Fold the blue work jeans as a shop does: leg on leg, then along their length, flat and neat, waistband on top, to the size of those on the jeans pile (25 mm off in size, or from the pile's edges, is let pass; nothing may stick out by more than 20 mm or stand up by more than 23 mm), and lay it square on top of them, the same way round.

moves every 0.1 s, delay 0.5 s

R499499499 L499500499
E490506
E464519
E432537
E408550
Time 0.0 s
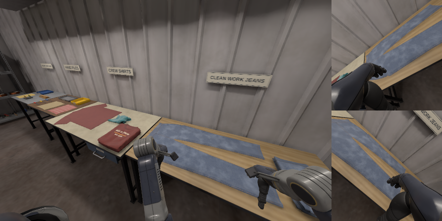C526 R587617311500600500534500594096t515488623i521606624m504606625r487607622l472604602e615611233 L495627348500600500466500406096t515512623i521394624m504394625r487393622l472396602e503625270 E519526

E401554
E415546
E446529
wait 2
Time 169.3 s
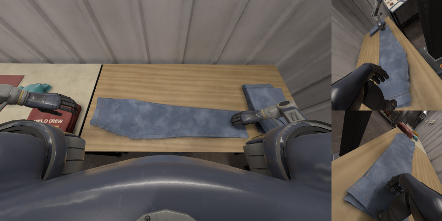C566 R621675301499600500400499501055t515512624i521582625m504582625r487582622l472584610e620589245 L380624300500600500401500484055t515488625i521419625m504418625r488418621l472416609e377572228 E500566

hold
Rm500501501
R501502499
hold
Rt500500499
hold
R500502499
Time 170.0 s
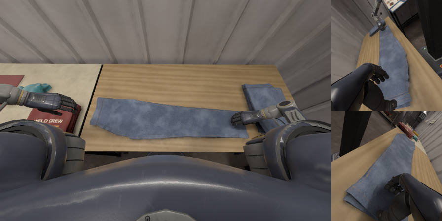C566 R621675301499600500400499501055t515512625i521582625m504582626r487582622l472584610e620589244 L380624300500600500401500484055t515488625i521419625m504418625r488418621l472416609e377572228 E500566

Rt499500500
Rm500501500
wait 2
Rt500504500i500497500m500497500r500496500l500499499
R500502499t500505500i500495500m500495500r500495500l500497499
R499502499i500495500m500495500r500495500l500496500
R498502499t500505500i500495500m500495500r500494500l500494500
R498502499t500505500i500495500m500494500r500494500l500494500
R498502499i500495500r500494500l500495500
R498502498t500505500i500494500m500494500r500494500l500494500
R498502498t500505500i500494500m500494500r500494500l500495500
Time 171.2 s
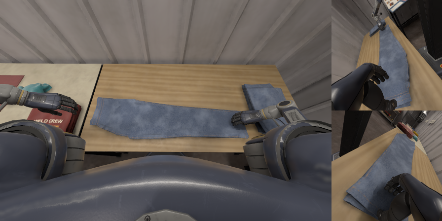C566 R620675301499600500400499501050t515513624i521579626m504579626r487577622l472581609e620589244 L380624300500600500401500484055t515488625i521419625m504418625r488418621l472416609e377572228 E500566

R498502499t500505500i500494500m500494500r500494500l500495500
R498503499t500505500i500493500m500494500r500494500l500495500
Rt500506500i500493499m500494499r500494500l500495500
R499502499t500506500i500492499m500494499r500494500l500495500
R498502499t500507500i500493500m500494500r500494499l501495500
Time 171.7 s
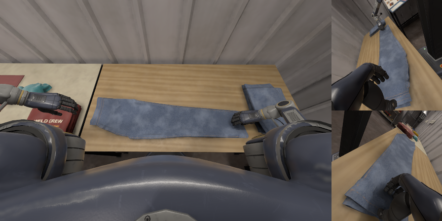C566 R619675301499600500400499501041t515516624i521572626m504572626r487567622l472571609e620589243 L380624300500600500401500484055t515488625i521419625m504418625r488418621l472416609e377572228 E500566

R498502499t500508500i500495500m500495500r500494499l501495500
R498502499t500508500i500494500m500495500r500494500l500495500
R497502499t501509499i500493499m500494499r500495500l500495500
R497501499t501509499i500493499m500494499r500495500l500495500
R498501499t501509500i500493500m500494500r500494500l500495500
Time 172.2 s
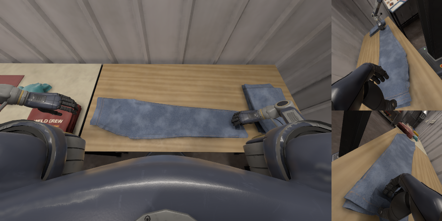C566 R618675301499600500400499501029t515520625i521563626m504564625r487558622l472564609e620589243 L380624300500600500401500484055t515488625i521419625m504418625r488418621l472416609e377572228 E500566

R498502499m500495500l500495500
Rt500503499i500493499m500495500l500495500
Ri500492498m500494499l500495500
R500502498t500504499m500493499
Ri499496499m500493499
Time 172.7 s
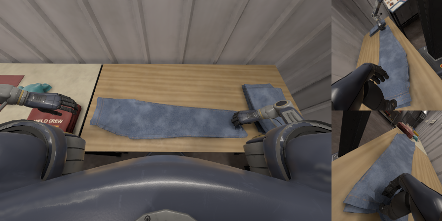C566 R617674301499600500400499501013t515528625i521556626m504556626r487549622l472555609e619589242 L380624300500600500401500484055t515488625i521419625m504418625r488418621l472416609e377572228 E500566

Rt501512498i499495498m500497498
Rt502520495i499491497m501496497
R502501499t502525492i499489495m501494496
Rt502524493
hold
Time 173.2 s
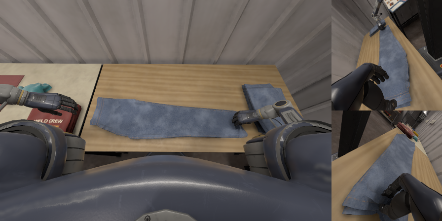C566 R616674301499600500400499501009t515526625i522550626m504551627r487547622l472549609e620589242 L380624300500600500401500484055t515488625i521419625m504418625r488418621l472416609e377572228 E500566

hold
hold
hold
R499498498499500499500
R498493498
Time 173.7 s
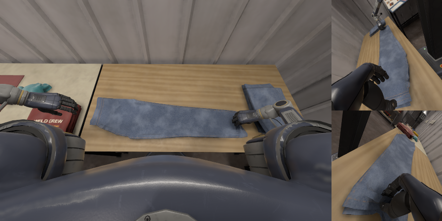C566 R616674301499600500400499501005t515531625i523550626m504551626r487547622l472549609e619589242 L380624300500600500401500484055t515488625i521419625m504418625r488418621l472416609e377572228 E500566

R495487498
R492483499500500499500
R489481499
R486481499500500499500
R484481499500500498500e504489491
R483482499500500498500
R482482499500500498500
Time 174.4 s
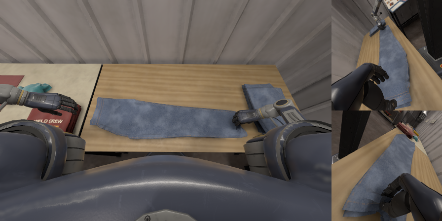C566 R614670301500600499400500501004t515532625i523550625m504551626r487547622l472549609e620587239 L380624300500600500401500484055t515488625i521419625m504418625r488418621l472416609e376572227 E500566

R482483499500500498500
R482483499500500498500
R482483500500500498500
R482483500500500498500e503490498
R481483499500500497500e503490499
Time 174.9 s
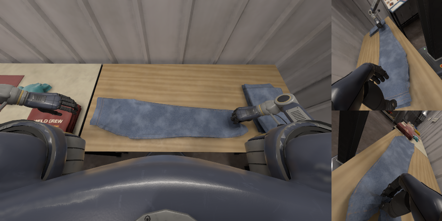C566 R606660301504600499400504501004t515532625i523550625m504551626r487547622l472549609e622582234 L380624300500600500401500484055t515488625i521419625m504418625r488418621l472416609e376572228 E500566

R481484499500500496500e503490499
R481484499501500496500e503490501
R481484499500500496500
R481484499500500496500
R482486499500500497500
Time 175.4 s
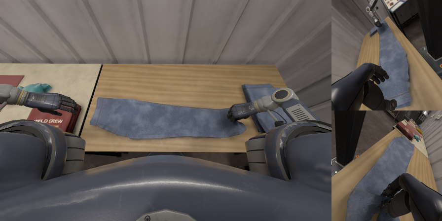C566 R596651301508600499400508501004t515532625i523549625m504551626r487547622l472549609e623578232 L380624300500600500401500484055t515488625i521419625m504418625r488418621l472416609e376572228 E500566

R484487499500500497500
R488490499500500497500
R492493499
R496496499
R499498499
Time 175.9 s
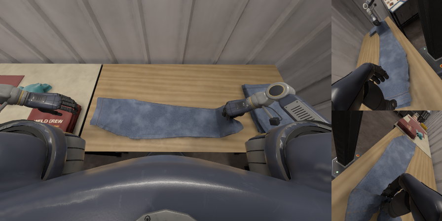C566 R585642301517599499401517501004t515532625i523549625m504551626r487547622l472549609e625573234 L380624300500600500401500484055t515488625i521419625m504418625r488418621l472416609e377572228 E500566

hold
R500500499500500499500
hold
hold
hold
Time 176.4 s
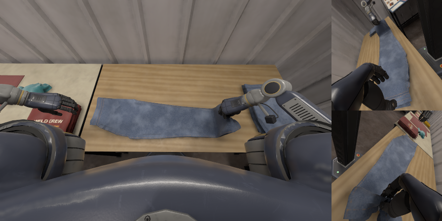C566 R580638301520598499402520501004t515532625i523549625m504551626r487547622l472549609e625571235 L380624300500600500401500484055t515488625i521419625m504418625r488418621l472416609e377572228 E500566

hold
R497496499501500499500
R492493499501500498500
R487490499500500496500e503490512
R483488500500500494500e504488517
R479487500500500493500e504489521
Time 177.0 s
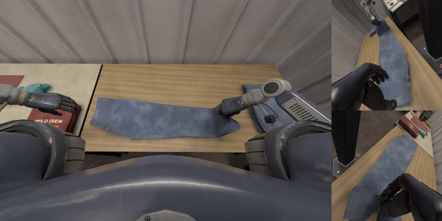C566 R580638301521598499402521501004t515532625i523549625m504551626r487547622l472549609e625571236 L380624300500600500401500484055t515488625i521419625m504418625r488418621l472416609e377572228 E500566

R477488499501500493500e502489525
R475489499501500492500
R474491499500500491500
R473495499500500491500
R472499499500500490500
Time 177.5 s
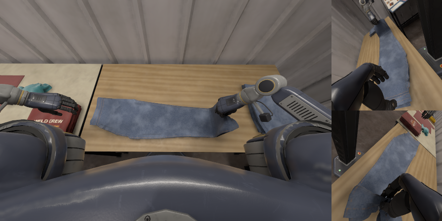C566 R573633301529596499404529501004t515532625i523549625m504551626r487547622l472549609e627567243 L380624300500600500401500484055t515488625i521419625m504418625r488418621l472416609e377572228 E500566

R472503499500500490500i497489496
R473505499500500490500e477497555
R474507499500500489500
R474509499501500489500t502521493i497489495m500493497
R474510499500500490500
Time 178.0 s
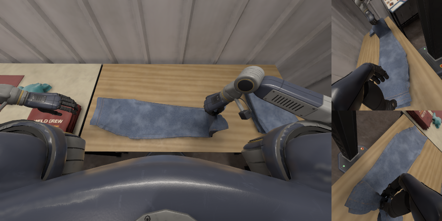C566 R559629301545589500411545501003t515532625i523549625m504551626r487547622l472549609e624562266 L380624300500600500401500484055t515488625i521419625m504418625r488418621l472416609e377572228 E500566

R475511499500500489500
R476513498500500489500
R477515499500500490500
R478516499500500490500
R479517498500500490500
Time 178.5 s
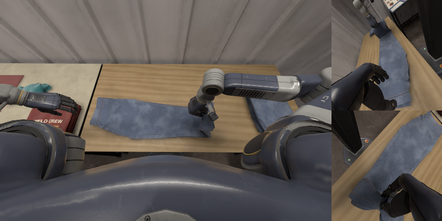C566 R544633302563578500422563501003t514532625i523549625m503551626r487547622l472549609e608563295 L380624299500600500401500484055t515488625i521419625m504418625r488418621l472416609e377572227 E500566

R480519498500500491500e456511516
R482520499501500491500e458510512
R482520499501500491500
R482520499500499491500
R483520499500499492500
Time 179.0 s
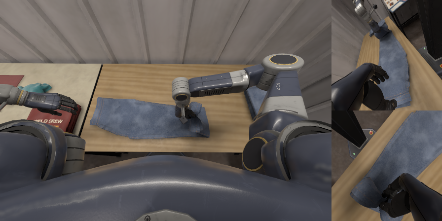C566 R532641301578563499437578500003t514532625i523549625m503550626r487547622l472549609e583570312 L380624299500600500401500484055t515488625i521419625m504418625r488418621l472416609e377572227 E500566

R483521498500500492500
R484521498500500492500
R484521499500500492500
R486520499501500493500
R489518498501500495500e472509493
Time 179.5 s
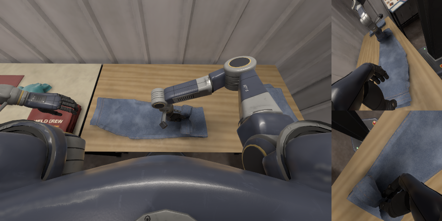C566 R522653301588548500452588500003t514532625i523548625m503550626r487547622l472549609e560577315 L381624299500600500401500484055t515488625i521419625m504418625r488418621l472416609e377572227 E500566

R492514499500500497500
R495509499500499498500
R498504499
R500501499
hold
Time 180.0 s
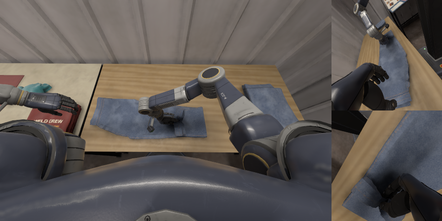C566 R514664301594534499466594500002t514532625i523548625m503550625r487547622l472549609e542585312 L381624299500600500401500484055t515488625i521419625m504418625r488418621l472416609e377572227 E500566

hold
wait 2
R500499499500501499500
hold
R498501499
R496501499
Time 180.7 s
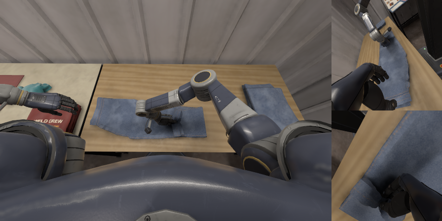C566 R512666301595532500468595500002t514532625i523548625m503550625r487547622l472549609e538586311 L381624299500600500401500484055t515488625i521419625m504418625r488418621l472416609e377572227 E500566

R495501499
R496501499
R496501499
R497501498500501500500
hold
R500499499
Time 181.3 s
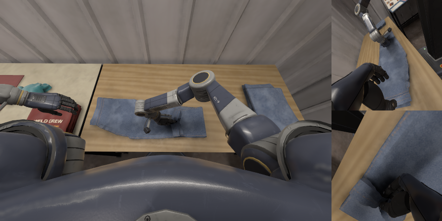C566 R510667301595531499469595500002t514532625i523548625m503550625r487547622l472549609e536587310 L381624299500600500401500484055t515488625i521419625m504418625r488418621l472416609e377572227 E500566

hold
hold
hold
hold
R501500500
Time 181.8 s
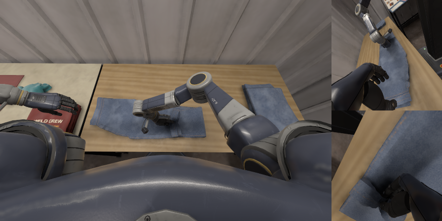C566 R508667301595531498469595500002t514532625i523548625m503550625r487547622l472549609e534587309 L381624299500600500401500484055t515488625i521419625m504418625r488418621l472416609e377572227 E500566

R502500500
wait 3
R500499499
Rt502515495i498496498m501499498r500505500l499505501
R500498499500499501500t501505498i500508500m501509499r500510500l499511501
R500498499t501497500i499516501m500513500r499517500l500516500
R500498499500500502500t501494500i499515500m500513500r501511500
R499498499t500493500i498512499r501508500l501506499
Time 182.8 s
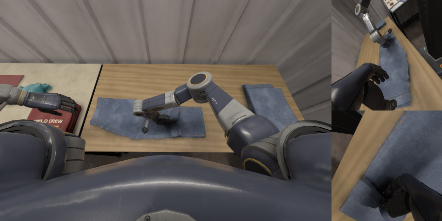C566 R509667301595531498469595500002t514532625i523548625m503550625r487547622l472549609e535587309 L381624299500600500401500484055t515488625i521419625m504418625r488418621l472416609e377572227 E500566

R499498499501500501500t500497500i499503499m500503500r501504500l501504499
R500498498501500502500r500503500
R500498498
R500498499500500501500
hold
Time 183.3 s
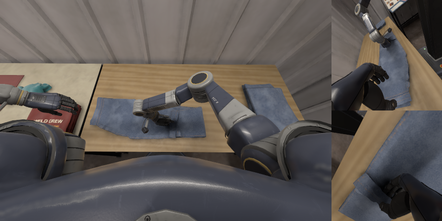C566 R508667301594533499467594500023t515528624i521566625m504566625r488563622l472565609e536587310 L381624299500600500401500484055t515488625i521419625m504418625r488418621l472416609e377572227 E500566

R501498499500500501500
hold
hold
hold
R495500499t500497500i500503500m500503500r500504500l500504500
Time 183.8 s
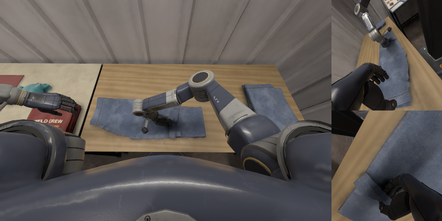C566 R507666301594535499465594501024t515527624i521566625m504566625r488566622l473568609e536586310 L381624299500600500401500484055t515488625i521419625m504418625r488418621l472416609e377572227 E500566

R487499500t500489500i500511500m500511500r500510500l500512500
R480497500500500502500t500481500i500519500m500515500r500517500l500519500
R476495499500500504500t500476500i500524501m500520501r500522500l500520499e483494497
R476490499500502506500t500477500i500525500m500524500r500522501l500519496
R479486500501504508500t500482499i500517499m500523499r500523499l500514494
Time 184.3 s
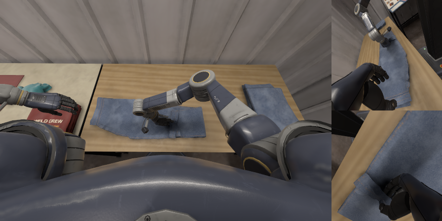C566 R506666301593536499464593501025t515527624i521567625m504567625r488567622l473569609e536586310 L381624299500600500401500484055t515488625i521419625m504418625r488418621l472416609e377572227 E500566

R486485501501507510500t500487498i500508499m500516499l500509496
R492485501501509510500i500505499l500507496
R495485500502509509500m500502500r500502500
R496485500502509508500
R496486500501510508500
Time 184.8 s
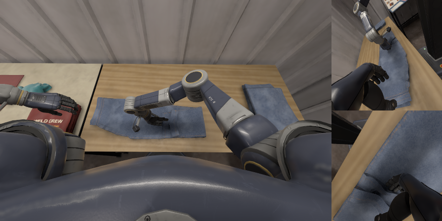C566 R494662301590544497456590502090t515495624i521601625m504599626r488599623l472598606e530584309 L381624299500600500401500484055t515488625i521419625m504418625r488418621l472416609e378572227 E500566

R497487500501510508500
R499487500502510508500e517494505
R500487500502510508500
R501488500502510508500
R503489500503509508500
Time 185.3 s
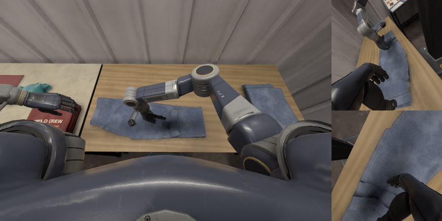C566 R489654301579559483442581514096t515488623i521605624m504606625r488607622l472605602e539581313 L381624299500600500401500484055t515488625i521419625m504418625r488418621l472416609e377572227 E500566

R504489500504509508500
R506489499504510507500
R507490499504510507500
R507491499504510507500
R508492499505510506500
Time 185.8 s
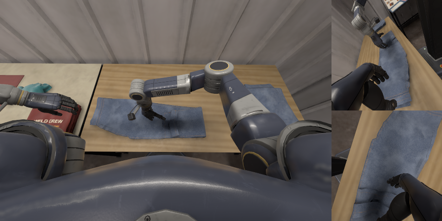C566 R488648301564572472434570529096t515488623i521605624m504606625r488607622l472605602e550579315 L381624299500600500401500484055t515488625i521419625m504418625r488418621l472416609e377572227 E500566

R509492499505510506500e520496499
R510492499505509506500
R511492499506509506500
R511492498506510506500
R511493498505510506500
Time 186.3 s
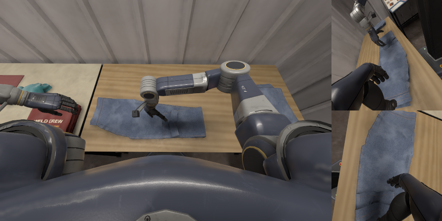C566 R491644301548582468433557547096t515488623i521605624m504606625r488607622l472605602e562579315 L381624299500600500401500484055t515488625i521419625m504418625r488418621l472416609e377572227 E500566

R511493499505510506500
R512493499506509505500
R512494498505508505500
R510495498504508505500
R508496499504506503500
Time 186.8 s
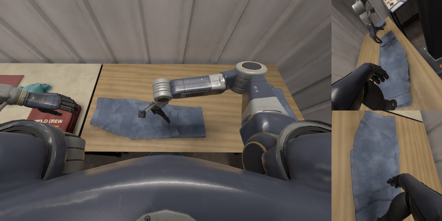C566 R496639301529591470438542567096t515488623i521605624m504606625r488607622l472605602e574578312 L381624299500600500401500484055t515488625i521419625m504418625r488418621l472416609e377572227 E500566

R506498499503504502500
R504499499
R502499499500501500500
R501499499
hold
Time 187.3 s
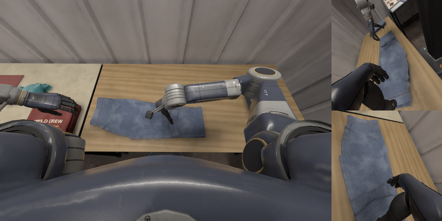C566 R500637301518595475445531578096t515488623i521605624m504606625r488607622l472605602e583580308 L380624299500600500401500484055t515488625i521419625m504418625r488418621l472416609e377572227 E500566

hold
hold
hold
hold
hold
